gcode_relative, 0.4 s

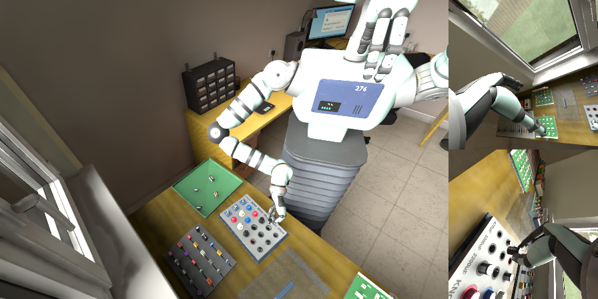R 365 -163 93, 32 -39 -86, 80 60 2, 4, tips 13 27 104, 13 51 105, 5 37 56. L 400 -78 740, 0 0 -100, -100 0 0, 81, tips 13 10 103, 18 -89 104, 3 -90 105. Base. Camera 777 -187 875, -67 -25 -70, -30 95 -5

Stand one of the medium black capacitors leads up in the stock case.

T1 G91 G1 X-0.4 Y1.0 Z-35.9 A-3.2 B-2.4 C-0.9 S0.0
T2 G91 G1 X-0.4 Y-0.1 Z0.1
